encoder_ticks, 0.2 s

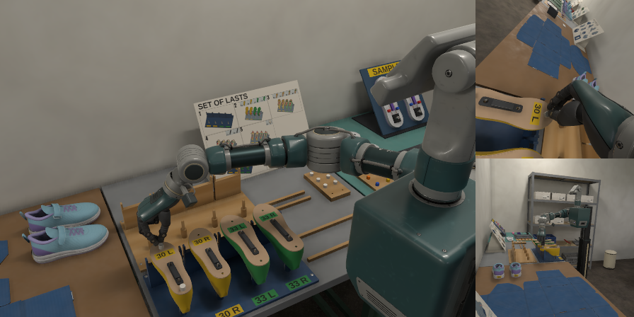R joints 80 -5 -85 62 78 -53 1, 562 275 144, 0 0 -100, 39 92 -1, 0, tips 15 42 125, 24 53 126, 6 53 126, -10 40 66, -21 39 60. Torso joints 714. Base. Camera -223 546 880, 71 -46 -53, -56 -83 -3
2953,1987,1076,2759,2934,1441,2054,0,15,42,125,24,53,126,6,53,126,-10,40,66,-21,39,60,714,0,0,2048

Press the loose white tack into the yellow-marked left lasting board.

2950,1988,1075,2758,2932,1443,2053,0,16,54,121,23,48,124,6,48,123,-10,40,63,-21,39,57,714,0,0,2048
